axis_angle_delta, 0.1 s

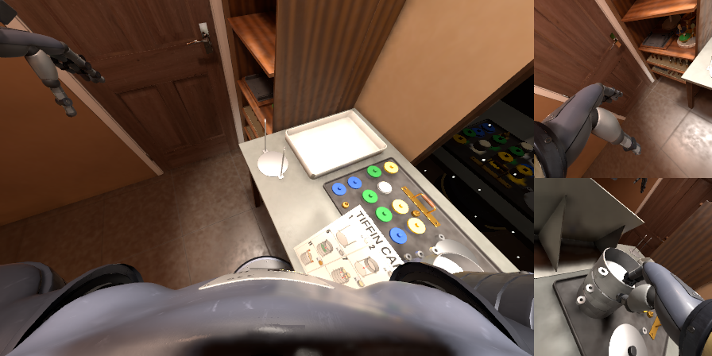R 89 -554 946, 13 30 -95, 50 80 32, 0, tips 15 42 123, 25 52 125, 7 54 125, -10 40 58, -21 39 53. L 480 400 1242, 0 0 -100, -100 0 0, 96, tips 15 12 123, 21 -106 124, 4 -106 125, -13 -107 122, -28 -104 102. Base. Camera 117 -1 1485, 51 0 -86, 0 -100 0

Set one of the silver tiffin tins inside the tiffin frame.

right position: 0.0 0.0 0.7; rotation: 0.85 -0.51 0.13 0.1; thumb: 0.6 3.4 -1.9; index: -0.5 -1.6 -0.8; middle: -0.3 -1.9 -1.2; ring: 0.0 0.1 -0.1; little: 0.0 0.1 -0.1
left position: 0.0 0.0 0.0
base: 0.0 0.0 0.0
